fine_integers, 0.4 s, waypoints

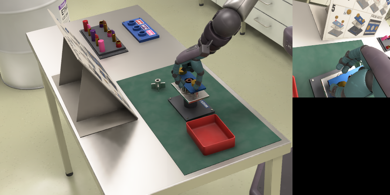R 576 47 120, 0 0 -100, 66 -75 0, 31, tips 19 25 124, 23 72 125, 6 72 125, -10 40 66, -21 39 60. Base. Camera 1105 1179 903, -27 -79 -55, -92 38 -10
57554,4716,12011,-29385,-11043,-36,3139,1871,2539,12385,2334,7164,12515,647,7193,12487,-953,3991,6622,-2100,3937,5956,0,0,0

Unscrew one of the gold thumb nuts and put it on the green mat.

55382,4792,11966,-31057,-4773,-82,3824,1406,1942,12491,2330,7158,12516,645,7199,12484,-957,3982,6621,-2166,3950,5901,-3,-10,-6
